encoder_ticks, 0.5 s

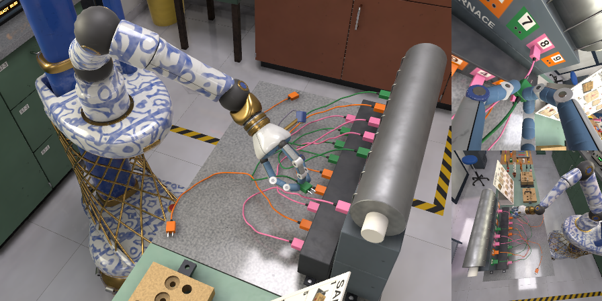R joints 17 44 51 108 50 -46 3, 696 168 970, 87 2 -49, 24 -89 38, 9, tips 0 -19 145, 2 0 138, -13 11 145. Torso joints 493. Base. Camera 1103 -331 1754, -55 40 -73, 64 77 -6
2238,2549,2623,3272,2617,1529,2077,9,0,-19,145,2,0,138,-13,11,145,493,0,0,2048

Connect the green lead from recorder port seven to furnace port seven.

2261,2627,2634,3149,2475,1776,2000,0,0,-5,139,0,-1,136,-1,-7,135,493,0,0,2048
